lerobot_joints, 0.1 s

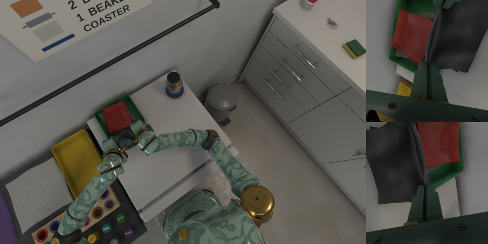R joints 75 11 -50 102 73 -132 13, 623 -49 960, 66 3 -75, 75 -1 66, 2. L joints 90 27 -68 106 77 -99 7, 622 53 962, 64 -23 -73, -75 1 -66, 3. Torso joints 213. Base. Camera 307 -72 1795, 25 -18 -95, -58 -82 0
{"right_j1.pos": 75.4, "right_j2.pos": 10.6, "right_j3.pos": -49.9, "right_j4.pos": 102.2, "right_j5.pos": 72.6, "right_j6.pos": -132.5, "right_j7.pos": 12.9, "right_grip.pos": 2, "left_j1.pos": 89.9, "left_j2.pos": 27.1, "left_j3.pos": -68.3, "left_j4.pos": 106.3, "left_j5.pos": 77.0, "left_j6.pos": -98.7, "left_j7.pos": 7.2, "left_grip.pos": 3, "t1.pos": 213.4, "forward.pos": 0.0, "left.pos": 0.0, "turn_left.pos": 0.0}

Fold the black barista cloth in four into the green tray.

{"right_j1.pos": 76.6, "right_j2.pos": 10.2, "right_j3.pos": -49.8, "right_j4.pos": 97.6, "right_j5.pos": 69.0, "right_j6.pos": -126.7, "right_j7.pos": 7.6, "right_grip.pos": 0, "left_j1.pos": 89.9, "left_j2.pos": 25.7, "left_j3.pos": -67.7, "left_j4.pos": 101.7, "left_j5.pos": 75.7, "left_j6.pos": -95.9, "left_j7.pos": 2.9, "left_grip.pos": 0, "t1.pos": 213.4, "forward.pos": 0.0, "left.pos": 0.1, "turn_left.pos": 0.0}
